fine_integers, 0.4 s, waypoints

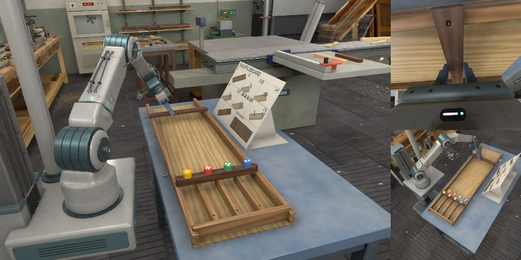R 342 624 911, 45 4 -89, -8 100 0, 35. Base. Camera 242 -706 1419, 15 90 -42, 98 -18 -3
34227,62406,91067,-1117,26759,237,3521,0,0,0

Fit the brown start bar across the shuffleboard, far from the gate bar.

34227,62434,91041,-1118,26759,245,5421,-5,0,2
